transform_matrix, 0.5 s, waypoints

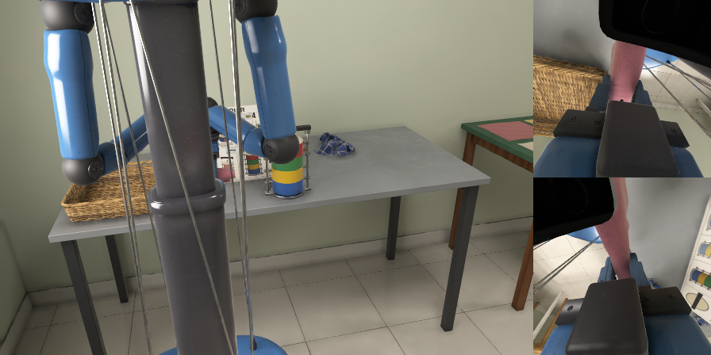R 277 -84 142, 0 0 -100, 100 -1 0, 28. L 277 45 142, 0 0 -100, -100 1 0, 42. Base. Camera -1032 -19 715, 89 -17 -42, -20 -98 -4
right matrix: 0.015 1.000 -0.002 0.277 1.000 -0.015 0.000 -0.084 0.000 -0.002 -1.000 0.142; gripper: 0.028
left matrix: -0.005 -1.000 0.005 0.277 -1.000 0.005 0.003 0.045 -0.004 -0.005 -1.000 0.142; gripper: 0.042
base: 0.000 0.000 0.000

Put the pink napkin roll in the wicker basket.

right matrix: 0.015 1.000 -0.002 0.277 1.000 -0.015 0.000 -0.083 0.000 -0.002 -1.000 0.142; gripper: 0.026
left matrix: -0.005 -1.000 0.004 0.277 -1.000 0.005 0.003 0.045 -0.003 -0.004 -1.000 0.142; gripper: 0.039
base: 0.011 0.006 0.000
